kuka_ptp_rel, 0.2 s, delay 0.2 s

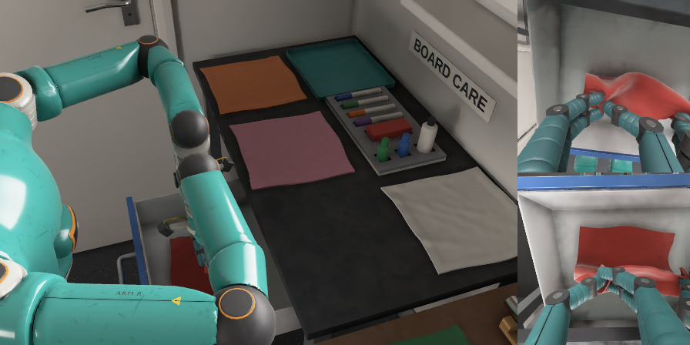R joints 111 52 -75 120 90 -87 1, 405 -55 810, -1 1 -100, -4 100 1, 0, tips 0 -5 143, 12 -1 142, -12 9 146. L joints 105 53 -69 119 -92 92 6, 416 72 808, -1 0 -100, 11 -99 0, 0, tips 0 6 143, 12 -9 146, -12 -7 145. Torso joints 357. Base. Camera 323 -682 1622, 21 70 -68, 95 -30 -1

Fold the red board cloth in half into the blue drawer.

R: PTP_REL {A1 0.18, A2 -0.14, A3 0.12, A4 -0.50, A5 0.22, A6 -0.15, A7 -0.33}
L: PTP_REL {A1 0.18, A2 -0.10, A3 0.12, A4 -0.54, A5 0.18, A6 0.13, A7 -0.40}
